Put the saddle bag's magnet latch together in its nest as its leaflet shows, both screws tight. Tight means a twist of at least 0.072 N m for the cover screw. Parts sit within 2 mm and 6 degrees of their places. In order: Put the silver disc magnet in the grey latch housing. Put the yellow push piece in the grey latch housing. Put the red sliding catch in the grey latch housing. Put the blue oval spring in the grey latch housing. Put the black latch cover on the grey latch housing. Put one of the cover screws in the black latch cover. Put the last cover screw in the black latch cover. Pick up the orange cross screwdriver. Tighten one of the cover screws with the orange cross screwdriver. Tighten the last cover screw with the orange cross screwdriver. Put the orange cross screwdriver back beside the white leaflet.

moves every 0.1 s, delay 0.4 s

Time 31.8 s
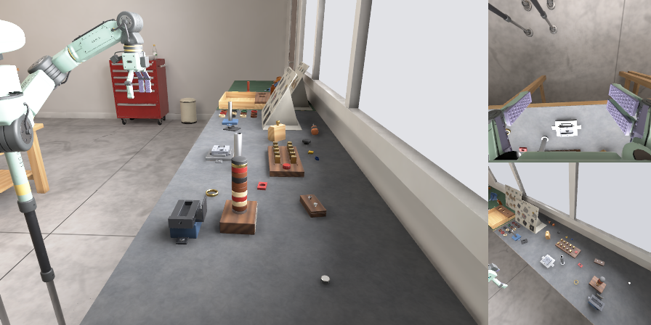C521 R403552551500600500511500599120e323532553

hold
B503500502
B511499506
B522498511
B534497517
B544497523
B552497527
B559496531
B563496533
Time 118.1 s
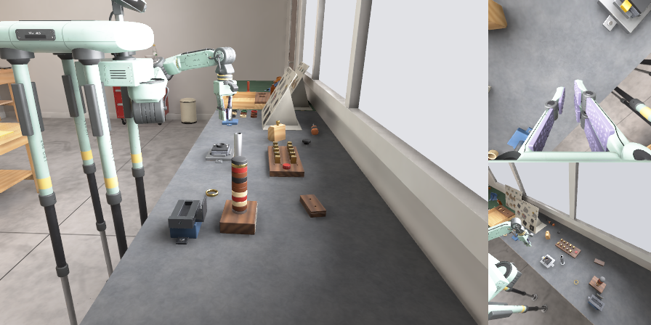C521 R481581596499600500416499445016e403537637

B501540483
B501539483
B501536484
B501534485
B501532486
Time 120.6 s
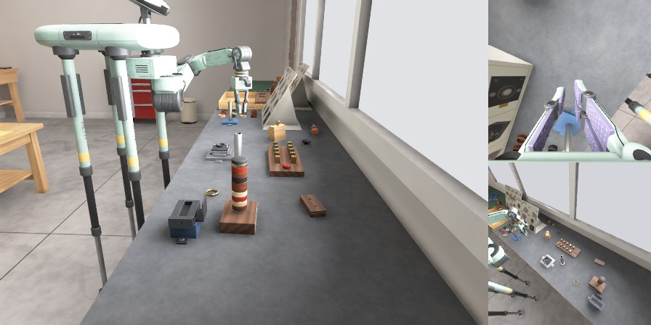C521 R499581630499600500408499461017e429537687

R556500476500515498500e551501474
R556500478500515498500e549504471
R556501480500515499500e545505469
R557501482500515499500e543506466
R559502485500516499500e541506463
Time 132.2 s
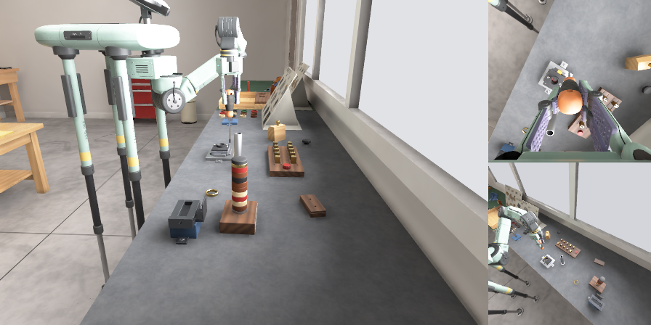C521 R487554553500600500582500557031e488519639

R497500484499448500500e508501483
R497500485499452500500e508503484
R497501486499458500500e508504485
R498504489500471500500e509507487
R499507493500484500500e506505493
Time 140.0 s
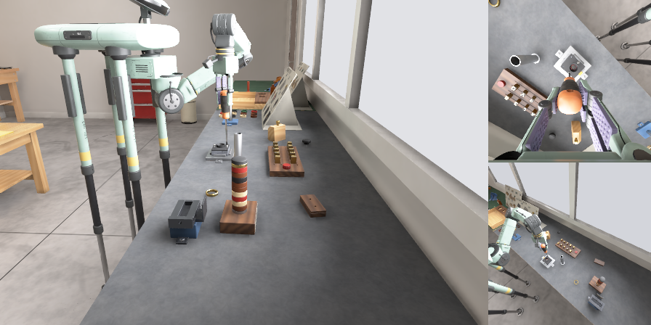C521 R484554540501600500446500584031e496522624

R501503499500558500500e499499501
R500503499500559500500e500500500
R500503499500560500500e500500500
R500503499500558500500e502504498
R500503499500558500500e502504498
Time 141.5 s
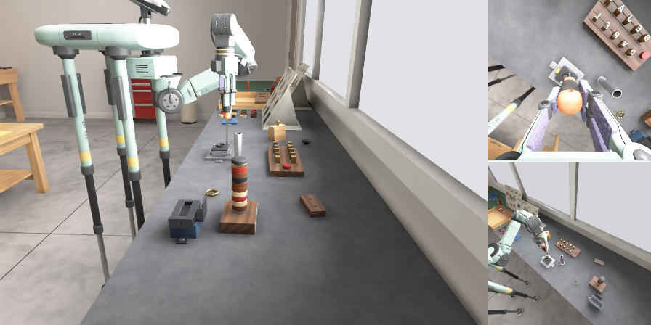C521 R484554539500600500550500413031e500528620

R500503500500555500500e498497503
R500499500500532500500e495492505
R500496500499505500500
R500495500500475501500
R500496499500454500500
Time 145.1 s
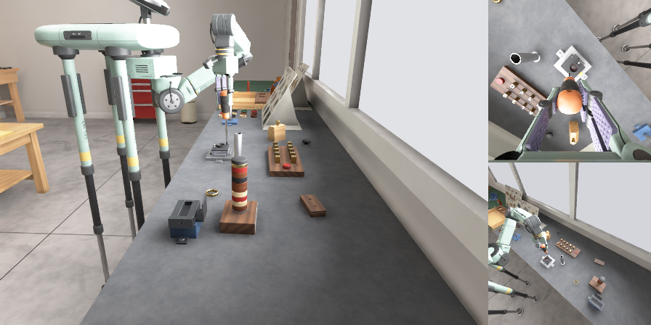C521 R484554540501600500435500576031e495520625

R501503499500559500500e503506498
R501503499500558500500e502504498
R501503499500559500500e500501500
R500503499500558500500e499498502
R500503499500558500500e500500500
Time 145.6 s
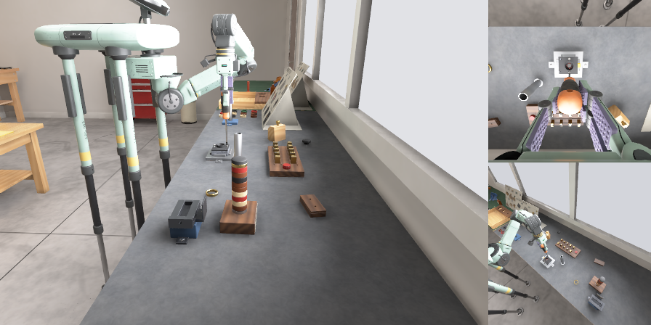C521 R484554540500600500516500599031e500527622

R500503499500559500500e501502499
R500503499500558500500e502504498
R500503499500558500500e501502499
R500503499500560500500e499499501
R499503499500559500500e501502500
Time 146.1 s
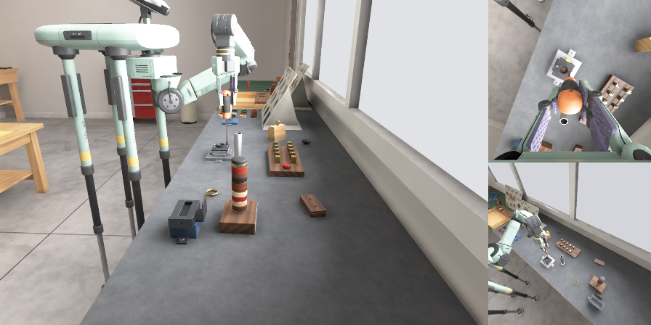C521 R484554539500600500594500533031e500528621

R499503500500558500500e502503499
R499503500500559500500e501501501
R500503500500560500500e499499503
R500503500500560500500e500501502
R500503500500559500500e500502501
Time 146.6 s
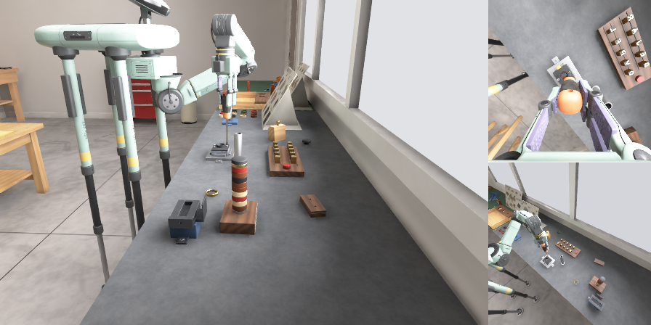C521 R484554539500600500575500434031e500528620

R500503500500558500500e502504500
R500503500500558500500e502504500
R500503500500555500500e498497503
R500499500500532500500e495492505
R500496500500504500500
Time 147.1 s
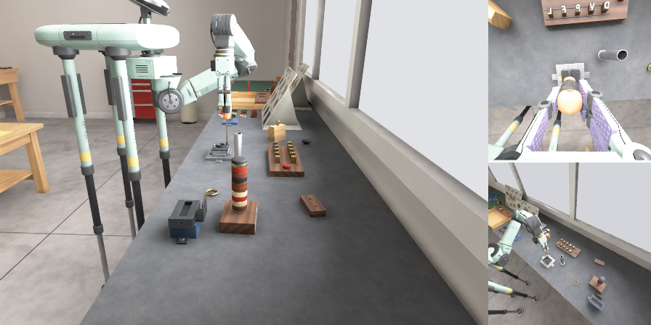C521 R484554539500600500477500403031e500528621

R500495500500475500500
R500496499499454500500
R500498499499445500500e487481509
R501500499500443500500e493490504
R501500499500444500500e498497502
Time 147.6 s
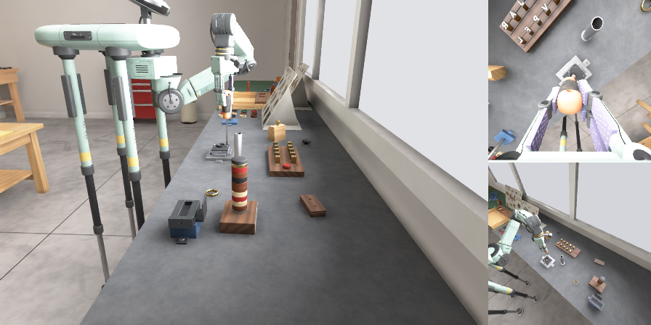C521 R484553539500600500431500427031e499526621

R501500500500444500500e501501500
R500499500500443500500e502502500
R501500500500443500500e500500500
R501500500500444500500e499499501
R501500500500444500500e500500501
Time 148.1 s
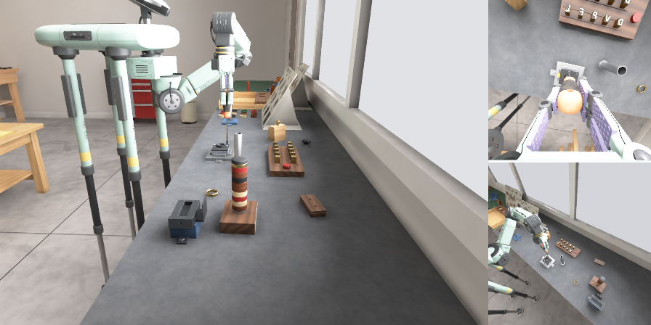C521 R484553539500600500526500403031e494519624

R501500500500444500500e500500500
R500500501500443500500e500501500
R500499501500442500500e501502500
R500499501500443500500e500500501
R500500501500443500500e499499501
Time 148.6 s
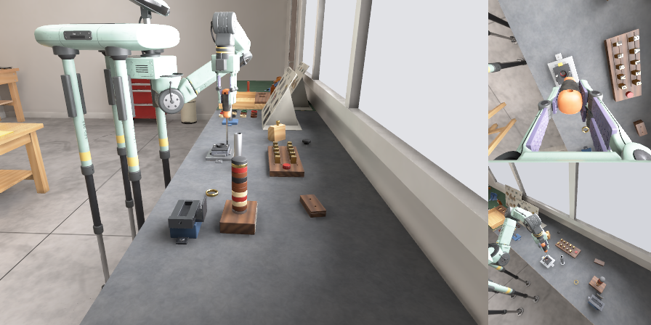C521 R484553539500600500597500475031e494519624

R500500501500442500500e499499501
R500500501500443500500e500500501
R500500500500444500500e501501500
R499500500500443500500e501502500
R499500501500443500500e500500501
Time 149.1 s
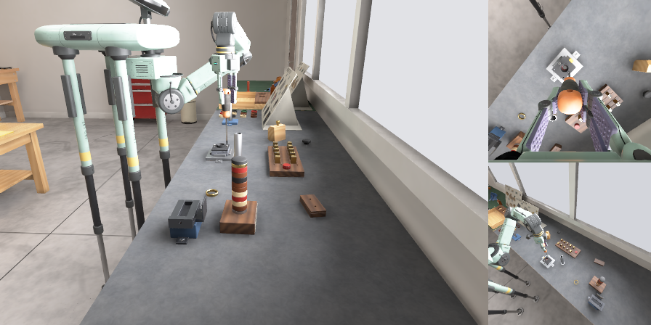C521 R485553539500600500569500573031e494519625

R499500501500442500500e498497502
R499500500500447500500e501502500
R500502500500467500500e504506498
R500504500500487500500
R500505500
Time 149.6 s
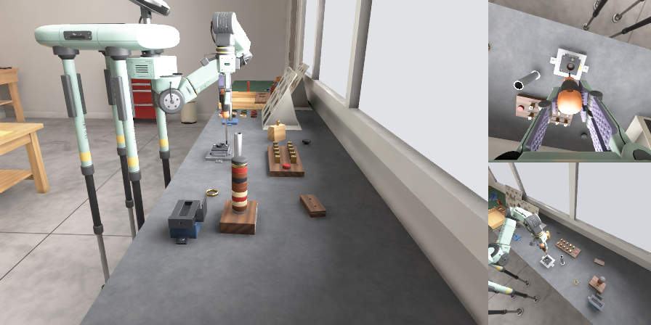C521 R484553540500600500470500596031e494519625

R500505500
hold
hold
R500503500500524501500
R501503500500547500500
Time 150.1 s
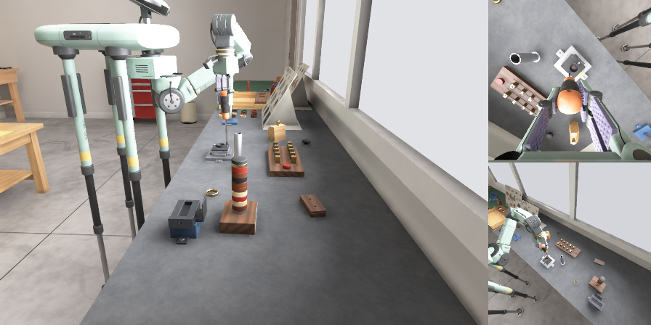C521 R484554540500600500435500576031e495520625

R501503499500556501500e514523490
R501503499500559501500e505509496
R501503499500560500500e500501501
R500503499500558500500e502504499
R501503499500559500500e502504499
R501503499500558500500e500500501
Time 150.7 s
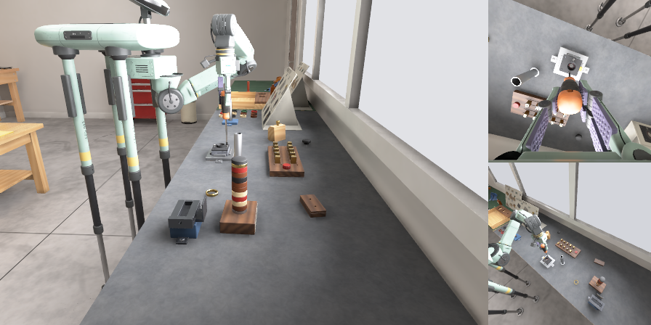C521 R484554540500600500483500599031e500527622

R500503499500559500500e500501500
R500503499500559500500e501502499
R500503499500559500500e502503498
R500503499500558500500e501501499
R499503499500560500500e499499501
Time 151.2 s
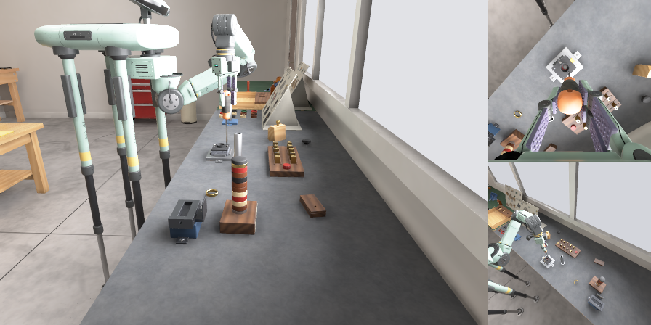C521 R485554539500600500579500562031e500528621

R499503499500560500500e498497502
R499503499500559500500e501503500
R500503500500558500500e502504499
R500503500500559500500e501502501
R500503500500559500500e500501502
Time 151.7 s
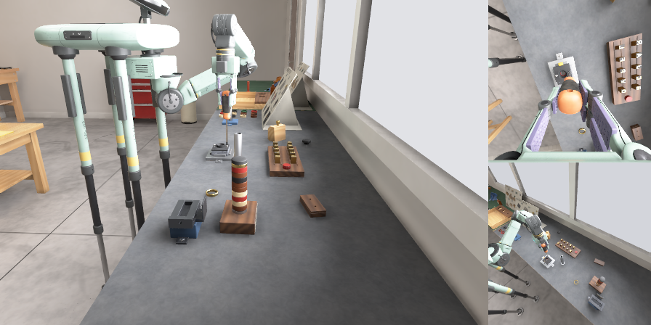C521 R484554539500600500592500461031e500528621

R500503500500559500500e500501502
R500503500500559500500e500501502
R500503500500558500500e501502502
R500503500500555500500e499499503
R500499500500532501500e497495504
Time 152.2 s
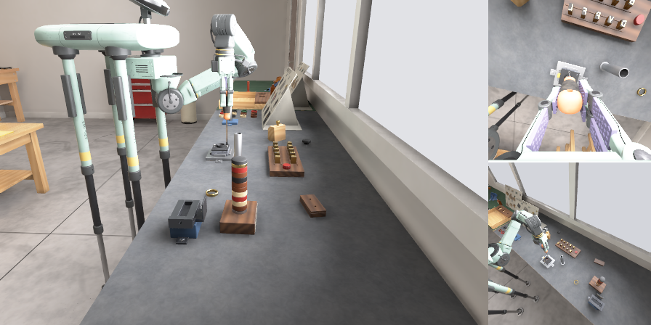C521 R484554539500600500509500400031e500528620

R500496500499504501500
R500495499499475500500
R500496499500454500500
R500498499500445500500e487481508
R501500500500443500500e493490505
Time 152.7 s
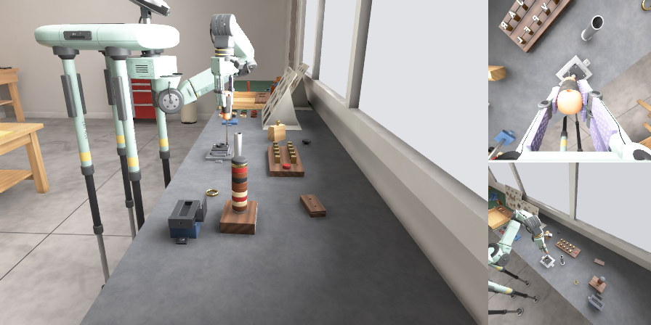C521 R484554539500600501427500432031e499527621

R501500500500444500500e498498502
R501500499500444500500e500500500
R501500499500443500500e500499500
R501499500500443500500e500500500
R500500501500443500500e501501500
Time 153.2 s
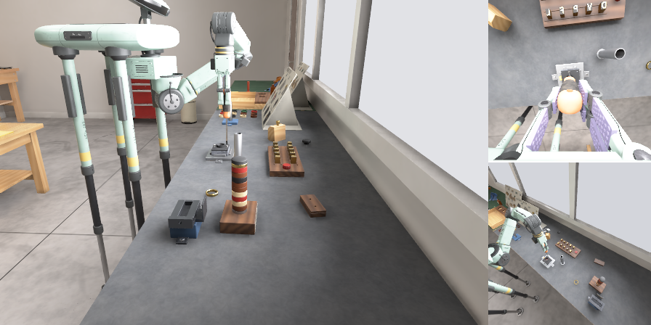C521 R484553539500600500495500400031e494519624

R501500501500443500500e501501500
R501500500500444500500e500500500
R501500500500444500500e499500500
R500500501500442500500e499499500
R500499501500442500500e500500500
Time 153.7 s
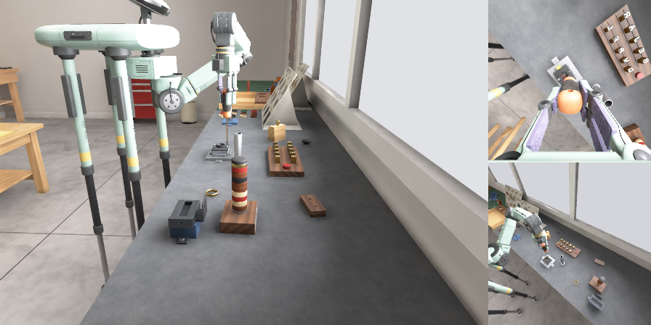C521 R484553539500600500585500447031e494519624

R500499501500444500500e501501500
R500500501500444500500e501501500
R500500501500443500500e498498501
R500500501500442500500e498498501
R499500500500443500500e500500500
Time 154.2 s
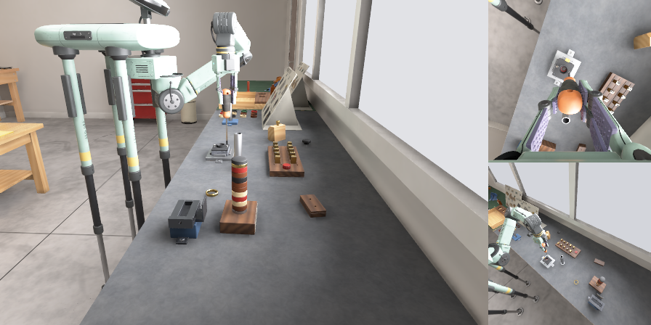C521 R485553539500600500588500548031e494519625

R499500500500443500500e501501500
R499500500500443500500e499499501
R499500501500447500500e498498502
R499502501500466500500e502503500
R500504500500489500500e506508498
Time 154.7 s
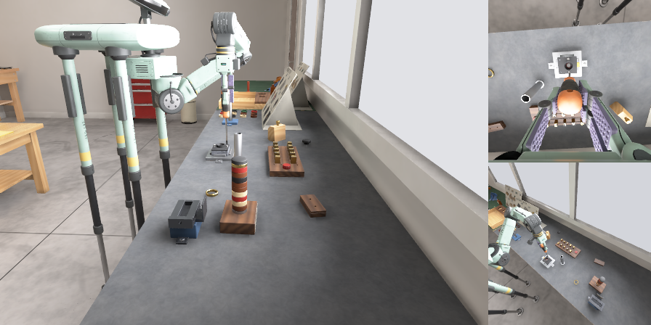C521 R484553540500600500502500600031e494519625

R500505499500498500500e505507499
R500505500
hold
hold
hold
